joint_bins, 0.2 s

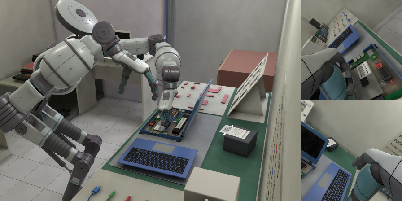R joints 137 92 -64 118 -97 94 -143, 560 -537 310, 1 0 -100, 97 -25 1, 119, tips 21 -14 152, 30 130 154, 6 130 155. L joints 131 9 -96 92 99 -48 -27, 672 -288 37, 20 -1 -98, 22 98 3, 8, tips 24 -36 134, 27 -74 136, 9 -55 79. Torso joints 280. Base. Camera 717 -1581 754, -9 91 -41, 100 10 -1

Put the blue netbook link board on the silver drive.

128 129 128 128 128 127 128 255 128 128 128 128 128 128 128 128 128 128 127 127 127 128 128 128 0 128 128 128 128 128 128 128 128 128 128 128 128 128
